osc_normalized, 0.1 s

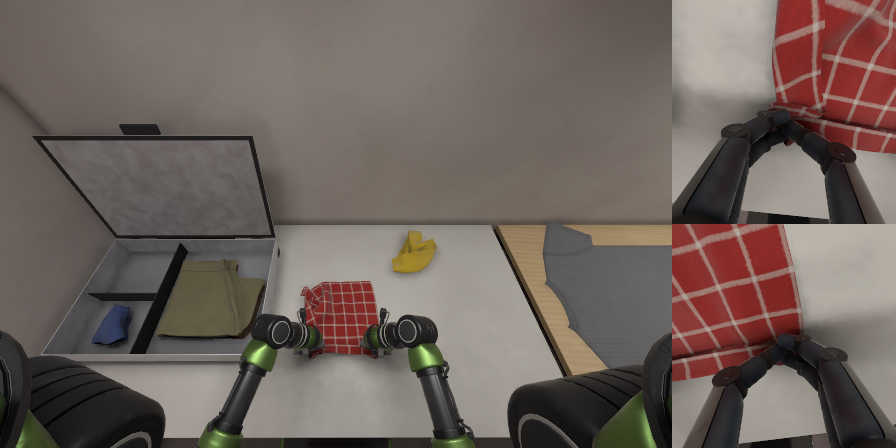R 286 -121 27, 0 0 -100, -13 -99 0, 0, tips 0 -6 145, 12 2 146, -12 3 146. L 286 83 27, 1 0 -100, 10 -100 0, 0, tips 0 6 144, 12 -2 147, -12 -2 145. Base. Head 0 52. Camera 106 0 882, 62 0 -79, 0 -100 0

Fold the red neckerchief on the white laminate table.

[0.000, 0.000, 0.000, 0.000, 0.000, 0.000, 1.00, 0.000, 0.000, 0.000, 0.000, 0.000, 0.000, 0.000, 0.000, 0.000, 0.000, 0.000, 0.000, 0.000, 0.000, 0.000, 1.00, 0.000, 0.061, 0.043, 0.000, -0.056, 0.031, 0.000, -0.061, 0.030, 0.000, 0.000, 0.000, 0.000, 0.000]
